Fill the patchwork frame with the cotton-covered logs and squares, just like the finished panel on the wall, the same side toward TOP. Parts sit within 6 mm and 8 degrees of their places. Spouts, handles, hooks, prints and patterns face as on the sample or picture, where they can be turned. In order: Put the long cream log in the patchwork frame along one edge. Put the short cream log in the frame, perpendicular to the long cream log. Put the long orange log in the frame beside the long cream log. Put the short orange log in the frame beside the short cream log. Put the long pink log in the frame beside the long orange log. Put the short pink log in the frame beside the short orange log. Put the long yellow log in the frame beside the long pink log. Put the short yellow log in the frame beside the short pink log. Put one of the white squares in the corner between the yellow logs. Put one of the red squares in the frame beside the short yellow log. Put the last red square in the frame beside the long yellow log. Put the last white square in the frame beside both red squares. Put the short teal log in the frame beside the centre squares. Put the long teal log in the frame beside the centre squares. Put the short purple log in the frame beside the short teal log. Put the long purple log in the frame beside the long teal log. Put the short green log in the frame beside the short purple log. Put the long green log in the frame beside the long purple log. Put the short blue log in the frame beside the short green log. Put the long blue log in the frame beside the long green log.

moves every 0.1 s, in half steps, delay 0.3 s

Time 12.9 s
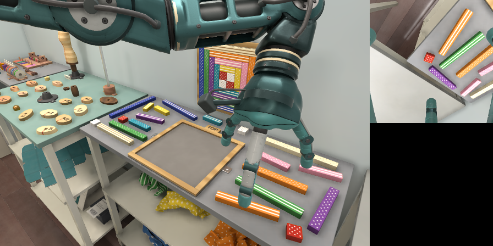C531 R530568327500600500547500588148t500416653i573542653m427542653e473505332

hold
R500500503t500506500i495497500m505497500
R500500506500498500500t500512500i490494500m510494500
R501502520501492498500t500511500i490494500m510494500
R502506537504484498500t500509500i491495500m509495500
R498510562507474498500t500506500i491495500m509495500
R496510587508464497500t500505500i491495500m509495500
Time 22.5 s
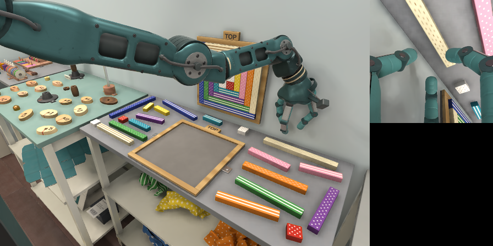C531 R578598402505600506402504519044t500470652i526515652m474515652e499537372

R500526500e498542499
R500514500e500524500
hold
hold
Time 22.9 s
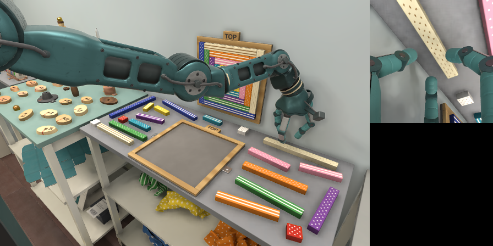C531 R578606402505600506402504519044t500470652i526515652m474515652e499546372

hold
hold
hold
R497502500
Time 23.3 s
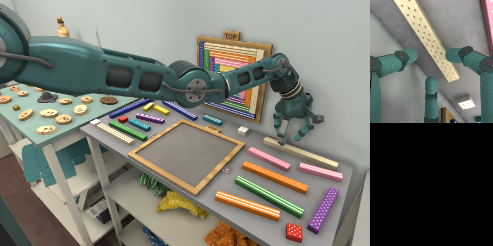C531 R578608402505600506402504519044t500470652i526515652m474515652e499549372

R497504500
R497506500
R499510502
R500512500
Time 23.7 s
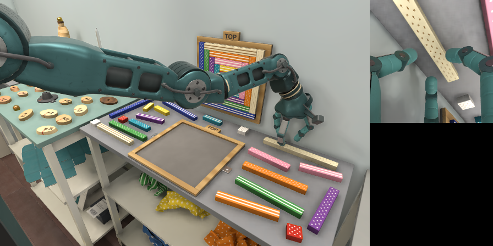C531 R578608402505600506402504519044t500470652i526515652m474515652e499549372

R500512500
R498512499
R500512500
R500512500
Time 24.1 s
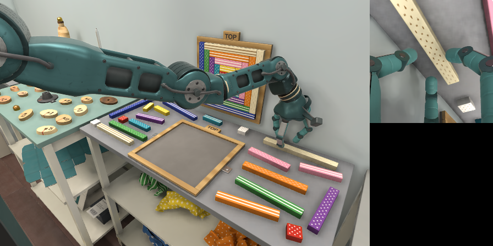C531 R578610402505600506402504519044t500470652i526515652m474515652e499549372

R500512500
R500512500
R500510500
R500510500
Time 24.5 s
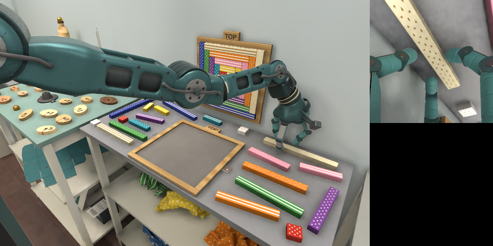C531 R577613402505600506402504519044t500470652i526515652m474515652e499549372

R500512500
R500512500
R500500500
R502500501i500500501
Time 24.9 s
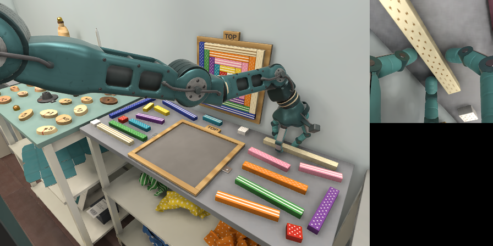C531 R578615402505600506402504519044t500470652i526515652m474515652e499548372

hold
hold
hold
hold
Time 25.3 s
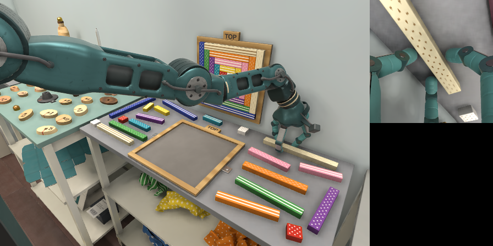C531 R578615402505600506402504519044t500470652i526515652m474515652e500548372

hold
R500500500t500505500i496498500m505497500
R500498500503500500500m508495500
Rt500505500i496498500m504498500
Rt500505500i496498500m504498500
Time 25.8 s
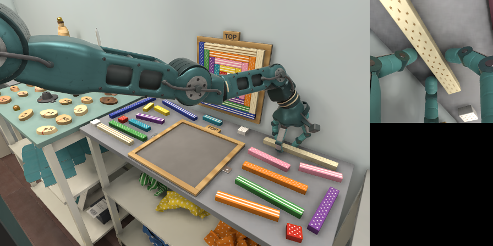C531 R578615402505600506402504519044t500470652i526515652m474515652e500547372

Rt500505500i496498500m503498500
Rt500501500i498499500m501500500
Rt500503499i495497498m505497498
Rt500507496i490494495m510494495
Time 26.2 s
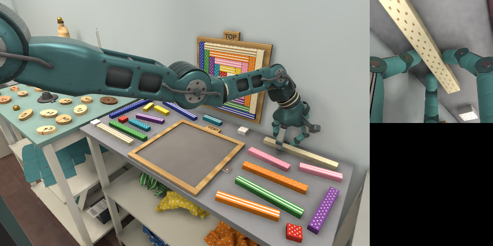C531 R578615402505600507402504519032t500476653i522513653m479512652e499549372

Rt500510495i486492493m513492493
hold
hold
R500492500e500492500
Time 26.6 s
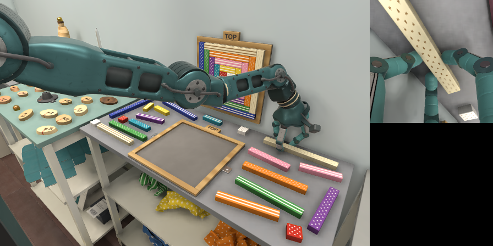C531 R578614402505600507402504519028t500478652i521512652m482511652e499549372

R500482500e500482500
R500468500e500468500
R500458500e500462500
R500448500e497464500
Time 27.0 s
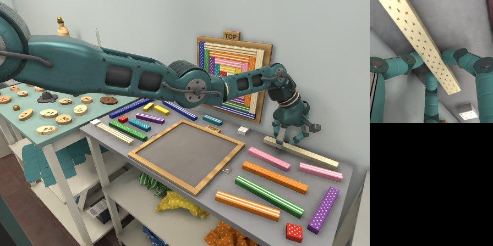C531 R578613402505600507402504519026t500480651i521512652m483510651e499549372

R500450500e497466500
R498458499e498464499
R500462500e500460500
R500464500e500462500
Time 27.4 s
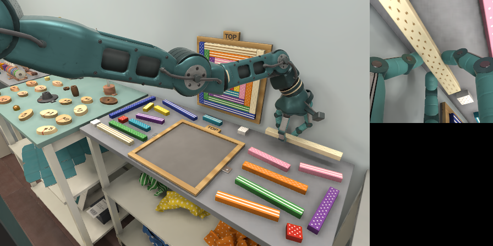C531 R578604402505600507402504519026t500480651i521512652m483510651e499542372

R500464500e500464500
R500464500e500464500
R500464500e500464500
R500466500e500464500
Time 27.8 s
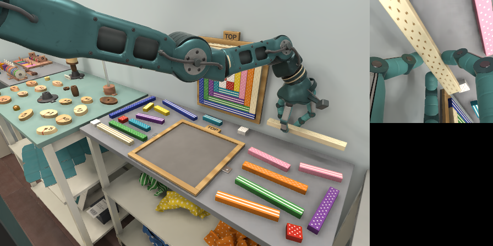C531 R578596402505600507402504519026t500480651i521512652m483510651e499533371

R500464500e498464499
R500464500e498464499
R500464500e500464500
R498464499e498466499
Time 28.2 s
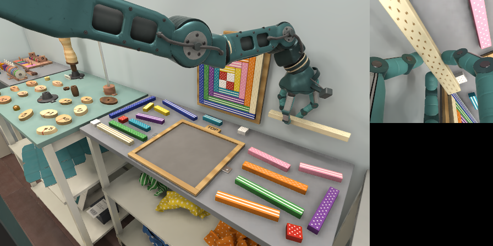C531 R578588402505600507402504519026t500480651i521512652m483510651e499526372

R500462500e498462499
R500462500e500460500
R500468500e500460500
R500478500e502462501
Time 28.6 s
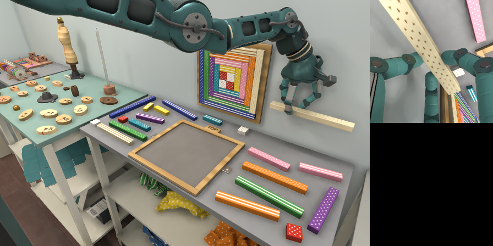C531 R578580402505600507402504519026t500480651i521512652m483510651e499518371

Re500478500
hold
hold
hold
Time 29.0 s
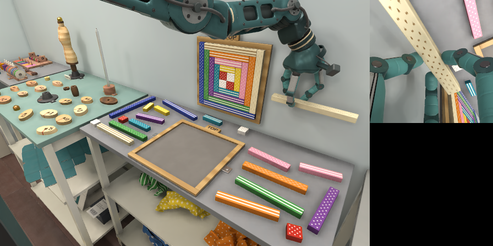C531 R578574402505600507402504519026t500480651i521512652m483510651e499510372

hold
R496500499498502499500
R489504498498508499500
R474516496498522499500
R460524494497536500500
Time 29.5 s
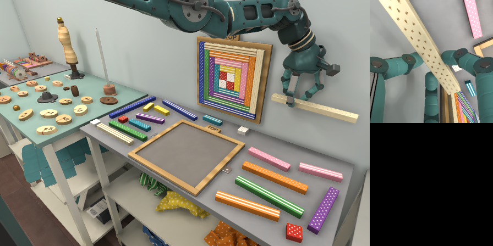C531 R578575402505600507402504519026t500480651i521512652m483510651e499509372

R447534491497548500500
R441536491497554500500
R438538488497558497500
R438536488497556497500
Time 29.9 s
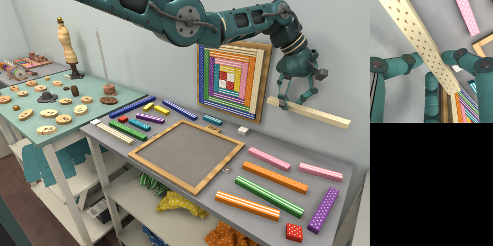C531 R573578401506600505406504534026t500480651i521512652m483510651e495517372

R438538488497556497500
R440538490498558496500
R439538491498558496500
R437540490498556496500
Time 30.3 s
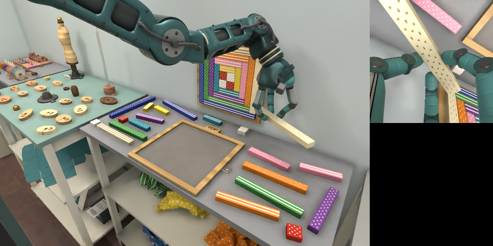C531 R560586399509600500427507568026t500480651i521512652m483510651e487526374

R437538490500556494500
R437540487500556494500
R440538490500556494500
R445540489501552493500
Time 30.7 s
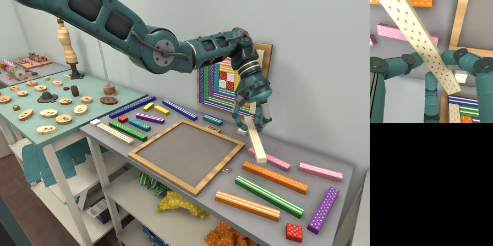C531 R547594396512599495462509592026t500480651i521512652m483510651e481531376

R457538491500540494500
R468534494500528497500
R483520498501516498500
R493510499
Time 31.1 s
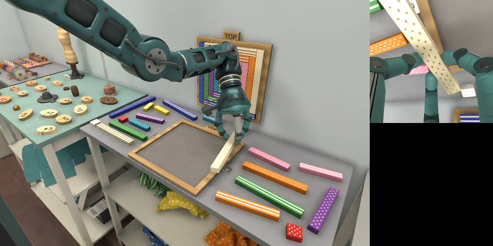C531 R534603394514598490502510599026t500480651i521512652m483510651e477535375

R500502500
hold
hold
hold
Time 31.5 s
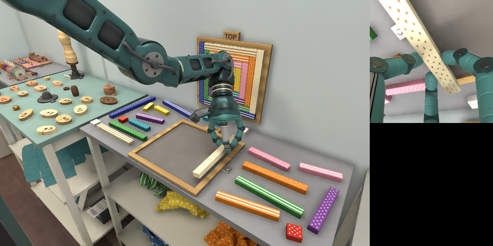C531 R530608393514598488516509598026t500480651i521512652m483510651e476536375

R499500502500502500500
R497500503
R498504506
R498508506
R499516504
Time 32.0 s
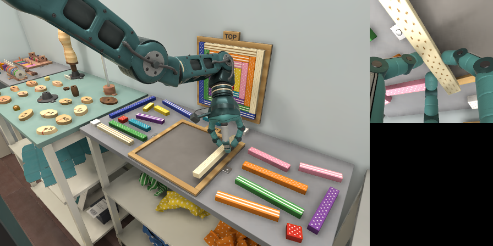C531 R529608393514598488517509598026t500480651i521512652m483510651e476535375

R499522502
R500516500
R504508498
R507504498
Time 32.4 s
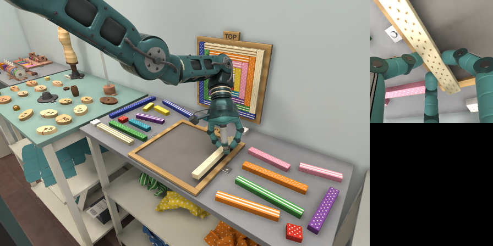C531 R529610394514598488517509598026t500480651i521512652m483510651e477534377

R508502499t500507497
Rt500503498i491495496m506497497
Rt500496501i499499499m498501501
Rt500491502i504502501m492505502
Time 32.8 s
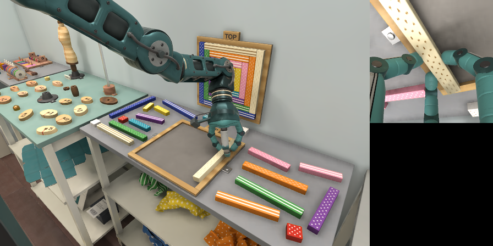C531 R530612394514598488517509598026t500480651i521512652m483510651e479531378

Rt500491502i505503501m491505502
R503500500t500494501i504503500m492505501
Rt500498500m496502500
Ri501500500m499500500
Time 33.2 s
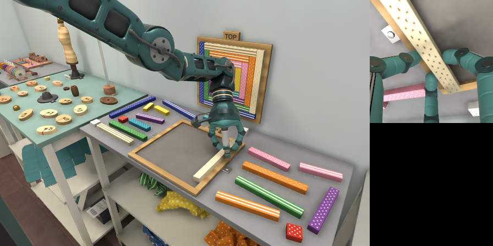C531 R530612394514598488517509598035t500474652i523513653m479512652e480530379

hold
hold
R498494499
R498488499
R496478502500492500500
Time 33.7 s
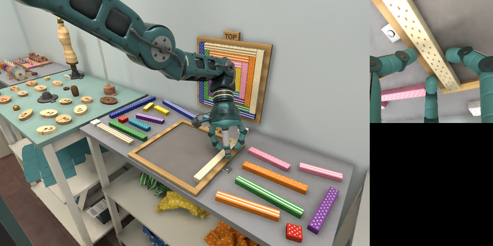C531 R531612394514598488517509598043t500470652i526515653m474515652e480529379

R488470505497480503500
R460476515496462507500
R434486524495446509500
R406496532495434509500
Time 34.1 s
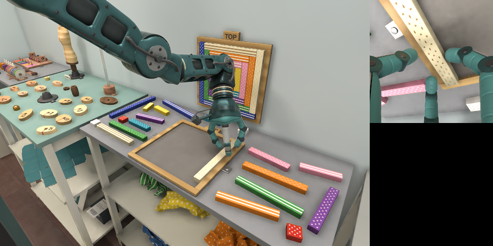C531 R530609394514598489513510599043t500470652i526515653m474515652e477533377

R389498538495428512500
R381500542495430512500
R381500542496434510500
R381502542499440510500
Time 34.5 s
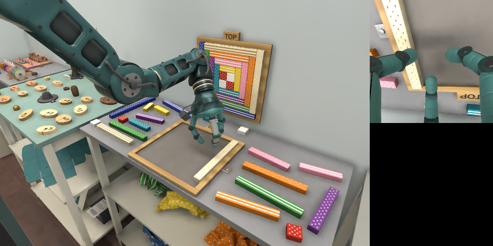C531 R514606400512599491472513595043t500470652i526515653m474515652e462546372

R382502543499446510500
R382502543501452508500
R382500543502454510500
R382500543502458510500
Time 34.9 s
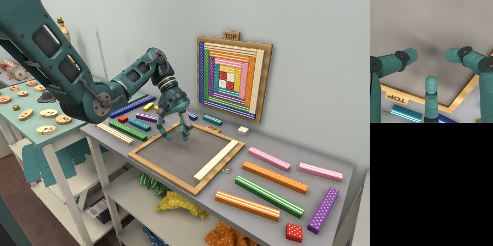C531 R489606408509599493431511571043t500470652i526515653m474515652e445555366

R384500541503462508500
R384500541505464507500
R386502541505466507500
R396506539503468505500
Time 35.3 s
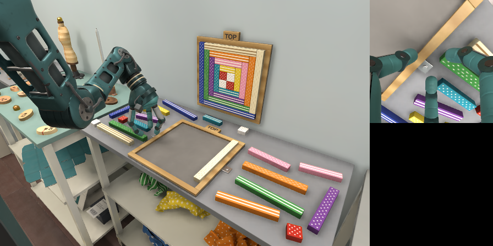C531 R463606418505600496411506544043t500470652i526515653m474515652e435557363

R411510534503474505500
R439512524503484505500
R469512510502492504500
R489508504
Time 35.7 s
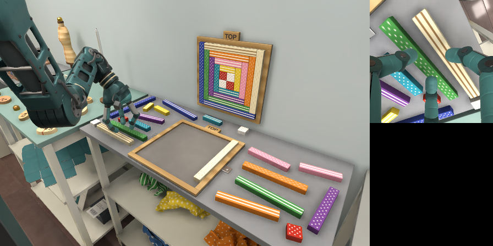C531 R439607426502600499402502521043t500470652i526515653m474515652e427557364

hold
hold
hold
R500504500
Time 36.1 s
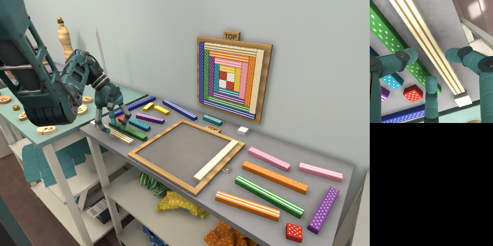C531 R433609428500600500401500515043t500470652i526515653m474515652e425556365

R500508500
R500516500
R500522500t500503500i497498500m502499500
R500520500t500505500i495497500m504498500
R500514500t500505500m504498500
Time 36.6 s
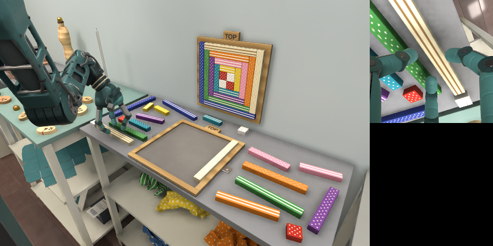C531 R433610428500600501401500516043t500470652i526515653m474515652e425556365

Rt500505500i495497500m504498500
R500502500t500505500i496498500m504498500
Rt500501500i498499499m501499500
Rt500504498i493496497m506497498
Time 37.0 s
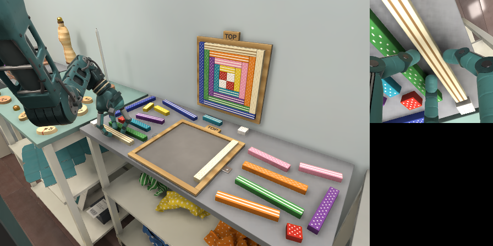C531 R433614428500600500401500516035t500474652i522513653m477513652e425556365

R500496500t500508496i488493494m510494495
R500488500t500511495i485492493m513492493
R503472500
R510460498
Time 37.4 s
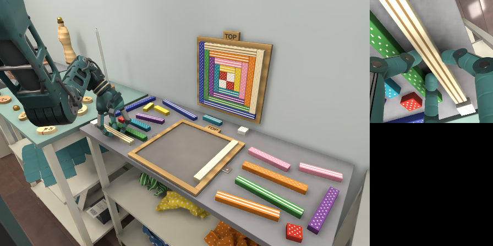C531 R433614428500600501401500516030t500477652i521512653m480512652e425556365

R534462498m510494495
R562472496
R590486494501500498500
R611496491503500497500
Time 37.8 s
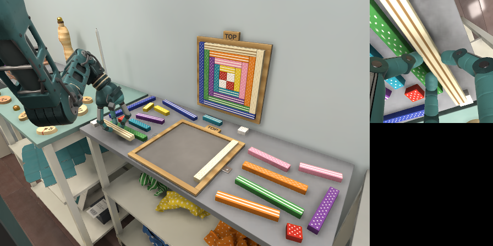C531 R434608428500600501401500516027t500479651i520512652m482511651e425556365

R623500491504500495500
R626498491504500495500
R626498491504500495500
R626500491504500495500
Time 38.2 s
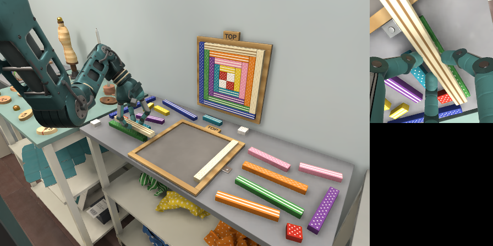C531 R455605427501600502401500516027t500479651i520512652m482511651e430557364

R627500492504500495500
R626500491504502495500
R624500492504502495500
R621502492504500495500
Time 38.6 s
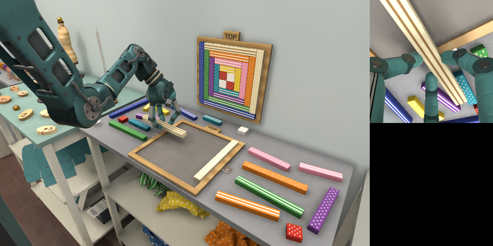C531 R482605425503600504401502516027t500479651i520512652m482511651e439556364

R602506494504500495500
R579510495
R547510498
R520508502
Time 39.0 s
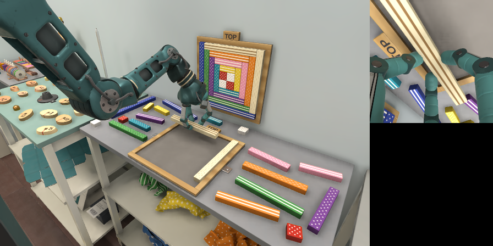C531 R508605423505600507401504516027t500479651i520512652m482511651e449553367

R504504501
R500500500501500498500
hold
hold
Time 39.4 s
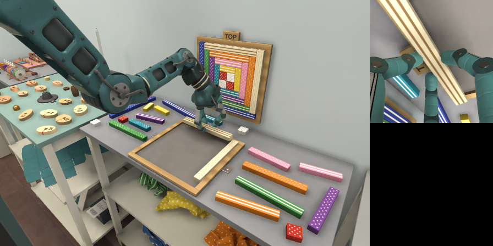C531 R517608423506600507401504517027t500479651i520512652m482511651e455550369

hold
R498500499498500499500
R497502497
R494504498500500497500
R493510496500500497500
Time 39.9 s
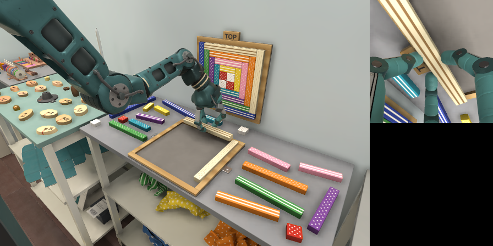C531 R517607423506599508402505517027t500479651i520512652m482511651e455550369

R495518496
R498522499
R503518500
R506510502
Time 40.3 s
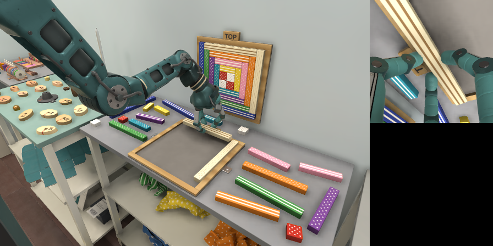C531 R516609422508599507402507517027t500479651i520512652m482511651e454551368

R509504502
R509502502t500508497
Rt500504498i491495495m506497497
R503500500t500497500i499499498m499501500
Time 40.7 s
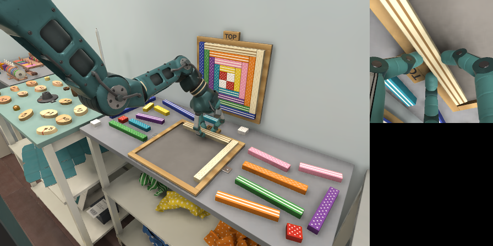C531 R516612422508599507402507517027t500479651i520512652m482511651e454551369

Rt500492501i504503500m494504501
Rt500492501i505503500m493504501
Rt500493501i505503501m493504502
Rt500498501i503501501m494503502
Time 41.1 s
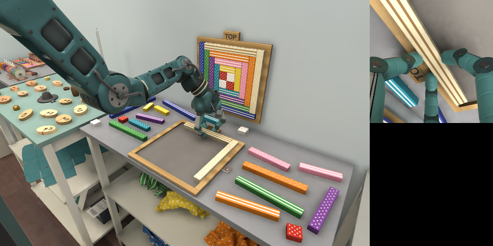C531 R517613423508599507402507517029t500478651i521512652m481511651e455550369

hold
Rm496502501
Ri499500500
hold
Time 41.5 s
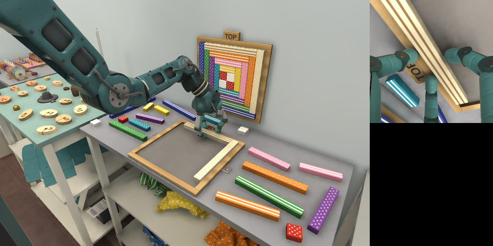C531 R517612422508599508402507517043t500470653i526515653m475514652e455550369

R500500500m497502501
R500496500
R500490500
R503478497500502500500m501499500
R508470488499506502500m503499500
R522474466499518502500
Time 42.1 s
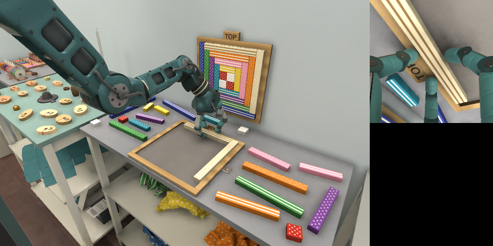C531 R517612422508599507402507517044t500471653i526515653m472516653e455550369

R536484444499532504500t500499500
R552494420500544506500
R561498407499552507500
R564500400499554507500
